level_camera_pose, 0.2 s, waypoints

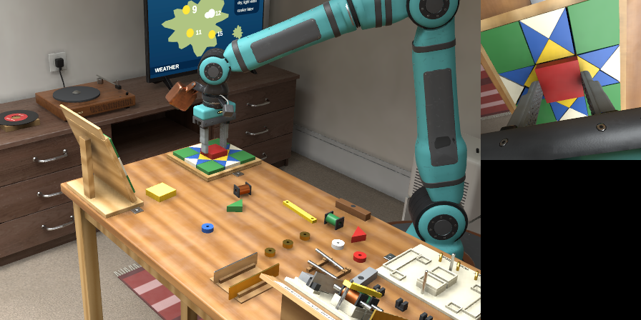R -52 656 1507, 0 100 0, -77 0 -63, 52. Base. Camera 702, 1 42 91, 100 -3 0
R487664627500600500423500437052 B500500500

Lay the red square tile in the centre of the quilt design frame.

R487666627500600500423500437043
